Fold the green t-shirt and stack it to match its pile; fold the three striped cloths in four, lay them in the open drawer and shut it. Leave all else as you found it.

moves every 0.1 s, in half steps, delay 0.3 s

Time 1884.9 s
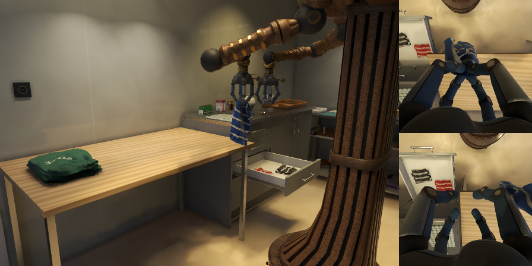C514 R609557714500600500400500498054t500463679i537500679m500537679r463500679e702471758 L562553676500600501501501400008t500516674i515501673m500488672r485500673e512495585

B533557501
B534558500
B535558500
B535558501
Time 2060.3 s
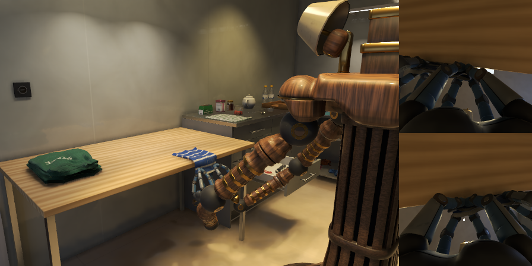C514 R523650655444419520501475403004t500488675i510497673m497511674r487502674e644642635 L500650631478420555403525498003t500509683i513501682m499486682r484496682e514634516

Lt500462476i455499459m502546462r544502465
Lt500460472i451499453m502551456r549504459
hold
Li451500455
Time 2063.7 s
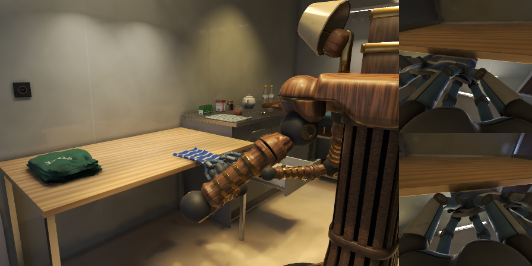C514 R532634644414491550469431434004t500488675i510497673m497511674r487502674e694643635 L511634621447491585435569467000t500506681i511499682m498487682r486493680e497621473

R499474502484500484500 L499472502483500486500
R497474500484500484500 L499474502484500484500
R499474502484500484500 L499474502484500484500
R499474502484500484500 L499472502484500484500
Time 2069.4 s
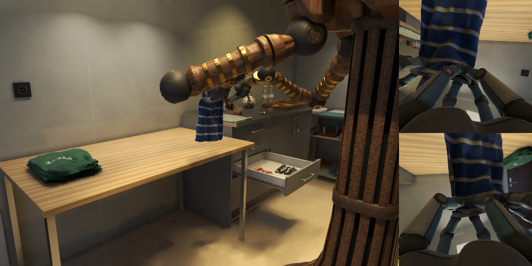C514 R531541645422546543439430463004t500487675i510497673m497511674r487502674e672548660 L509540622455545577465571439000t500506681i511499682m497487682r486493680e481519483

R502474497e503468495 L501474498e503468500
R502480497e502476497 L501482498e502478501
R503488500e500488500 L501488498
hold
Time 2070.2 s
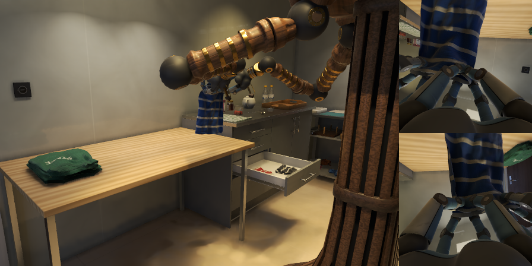C514 R531531645422546543439430463004t500487675i510497673m497511674r487502674e673536659 L509531622456545577465571439000t500506681i511499682m497487682r486493680e482507483

hold
hold
R509508491493500493500 L511508491493500493500
R517520483486500485500 L517520483486500485500
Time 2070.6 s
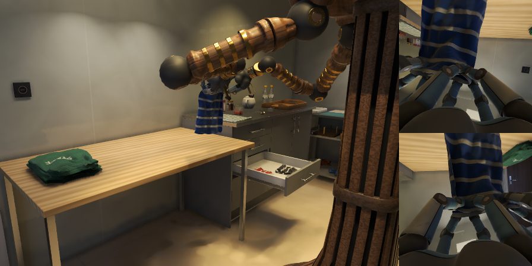C514 R531531645422546543439430463004t500487675i510497673m497511674r487502674e673536659 L509531622456545577465571439000t500506681i511499682m497487682r486493680e482507483

R519522479483500483500 L518524481483500483500
R518522481483500483500 L520522482483500483500
R520524482483500483500 L520522482483500483500
R519524484483500483500 L518524481480500483500
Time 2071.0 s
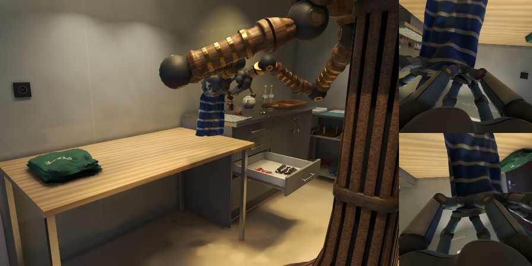C514 R534534643425554539434432468004t500487675i510497673m497511674r487502674e672536659 L512534620459553574470569434000t500505681i511499681m497487682r486493680e481507483

R518524481483500483500e485490507 L517524483481500482500
R518522481483500483500 L517522483483500483500
R519522484484500481500 L518524481483500483500
R519524484484500481500 L518524481483500483500e499492512
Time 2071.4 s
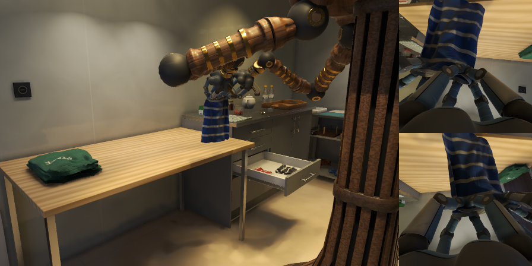C514 R538540639433568531426437477004t500487675i510497673m497511674r487502674e670536660 L516540616467568566479562425000t500505681i511499681m497487682r486492680e481505485

R518524481483500483500 L519524484483500483500e497490510
R518524481483500483500 L519524484483500483500
R521524481481500482500 L521524481481500482500
R522524479479500481500 L523524477481500482500
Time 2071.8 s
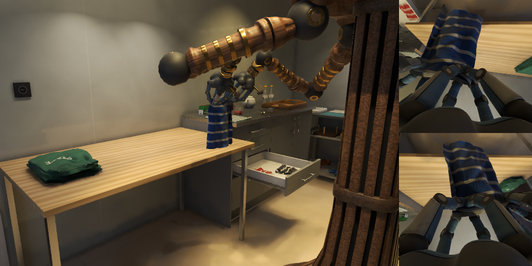C514 R542546635443579522418445484004t500487675i510497673m497511674r487502674e667535660 L520546612477580556487554417000t500505681i511499681m497487682r486492680e480504486

R522524479482500480500 L521524478481500482500
R522526479482500480500 L521526478479500481500
R522526476481500479500e487500501 L522528479481500479500m503552455
R521526478479500481500e491486513 L522526479482500480500
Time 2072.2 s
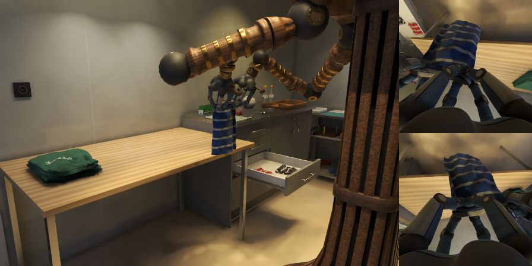C514 R547553630455589509411456492004t500487675i509497673m497511674r487502674e665536659 L525553607489589544494544410000t500505680i511499681m497487682r486492680e481504487

R522526479481500482500e495474521 L521526478481500482500
R524526480482498480500e495480514 L523526477479500481500
R522526479479498481500e495482511 L522526479479500481500
R521526481481500482500e496476517 L521526481483500483500
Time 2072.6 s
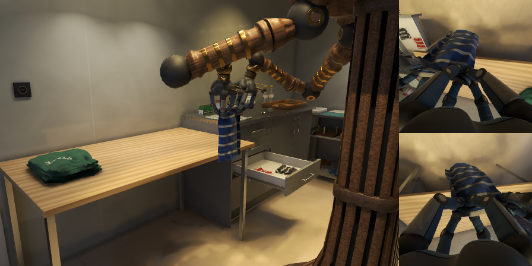C514 R552559625469595496405469497004t500487675i509497673m497511674r487502674e663535660 L530559602503595531500531405000t500505680i511499681m497487682r486492680e481506488

R514514488e498482513 L514514488490500490500
R506502495496500495500 L506502495
R503498500498500499500 L502498497498500499500
hold
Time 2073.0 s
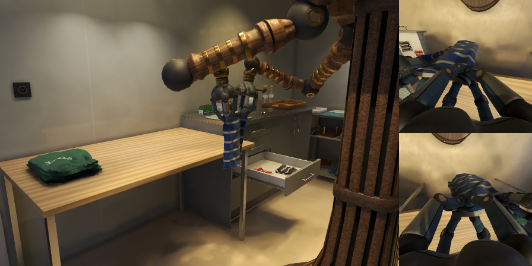C514 R557565620482597483402482500004t500487675i509497673m497511674r487502674e663530663 L535565598516597518503518402000t500505680i511499681m497486682r486492680e483509490

hold
hold
hold
hold
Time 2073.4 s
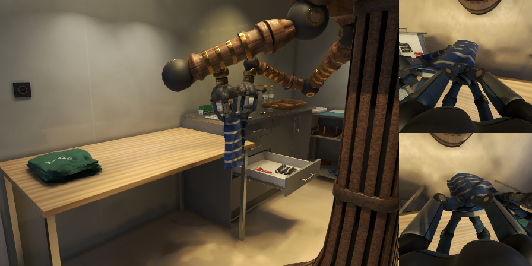C514 R557565620483597482401483500004t500487675i509497673m497511674r487502674e663530664 L535565597517597517503517401000t500505680i511499681m497486682r486492680e483509490

hold
hold
hold
hold
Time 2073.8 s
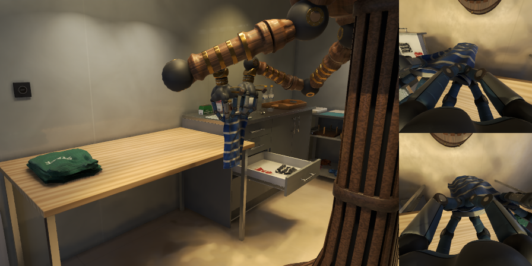C514 R557565620483597482401483500004t500487675i509497673m497511674r487502674e663530664 L535565597517597517503517401000t500505680i511499681m497486682r486492680e483509490

hold
hold
hold
hold
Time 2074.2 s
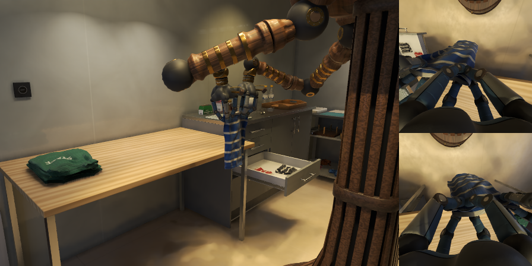C514 R557565620483597482401483500004t500487675i509497673m497511674r487502674e663530664 L535565597517597517503517401000t500505680i511499681m497486682r486492680e483509490

hold
hold
hold
hold
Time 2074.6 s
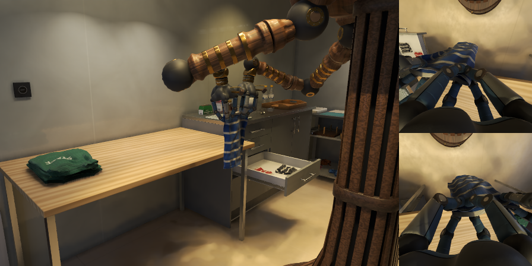C514 R557565620483597482401483500004t500487675i509497673m497511674r487502674e663530664 L535565597517597517503517401000t500505680i511499681m497486682r486492680e483509490

hold
hold
hold
hold
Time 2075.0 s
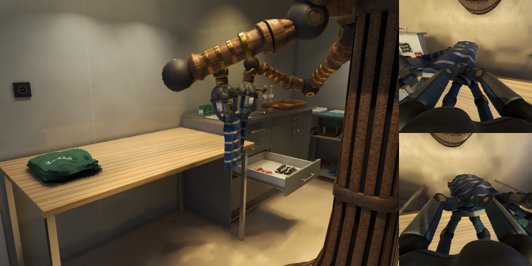C514 R557565620483597482401483500004t500487675i509497673m497511674r487502674e663530664 L535565597517597517503517401000t500505680i511499681m497486682r486492680e483509490

hold
hold
hold
hold
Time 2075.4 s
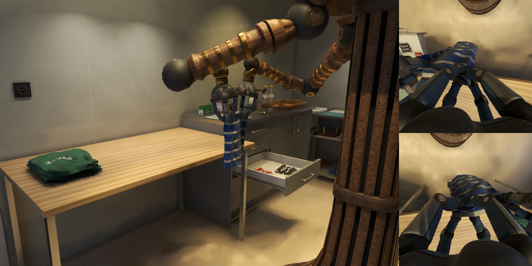C514 R557565620483597482401483500004t500487675i509497673m497511674r487502674e663530664 L535565597517597517503517401000t500505680i511499681m497486682r486492680e483509490

hold
R499498494506500495500e476478513 L497500493491500509500
R496498492510500490500e459460523 L494500491484500516500
R496498495507500493500e470470515 L495498494
L500498497497500505500
